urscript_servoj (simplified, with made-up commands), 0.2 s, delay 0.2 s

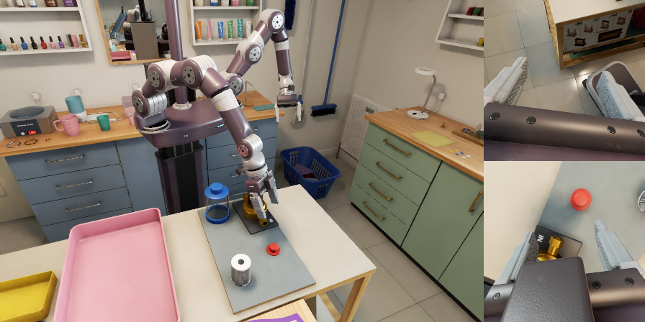R joints -17 45 19 78 1 16 -2, 584 -30 1033, 35 11 -93, 30 -95 0, 78. L joints 80 37 -8 136 53 48 10, 237 414 1109, 54 -35 -77, -64 -76 -10, 94. Torso joints 862. Base. Camera 1068 -531 1654, -66 53 -54, 61 79 1
right: servoj([-0.2898, 0.7853, 0.3391, 1.3637, 0.0208, 0.2721, -0.0348])
right: rq_move(42)
left: servoj([1.3885, 0.6453, -0.1386, 2.3696, 0.9324, 0.8293, 0.1763])
left: rq_move(0)
set_torso([0.862])
set_base([0.000, 0.000, 0.0000])

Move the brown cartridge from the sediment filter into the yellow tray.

right: servoj([-0.3883, 0.5001, 0.4179, 1.6432, 0.0545, 0.1857, -0.0728])
left: servoj([1.3869, 0.6445, -0.1386, 2.3705, 0.9342, 0.8281, 0.1764])
set_base([0.000, 0.000, 0.0002])
